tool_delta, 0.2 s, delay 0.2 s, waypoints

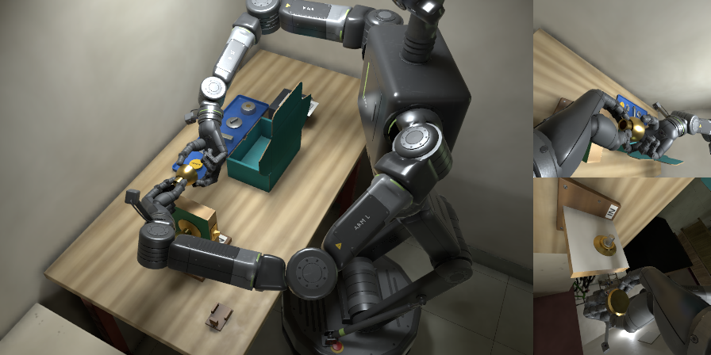R -183 862 806, -49 -6 -87, 59 71 -38, 48, tips 14 14 124, 24 77 125, 6 77 125, -10 40 66, -21 39 60. L -210 858 765, 48 10 87, 78 -50 -37, 15, tips 14 -28 124, 23 -58 126, 6 -59 124, -10 -43 56, -22 -42 51. Base. Camera 1939, 0 74 68, 100 0 0

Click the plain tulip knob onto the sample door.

R500499500500500500481t506552479i498474493m499475490r500500497l500500497 L500500500500500500485t502478493i498514494m500508497r500500500l500500500 B500500500
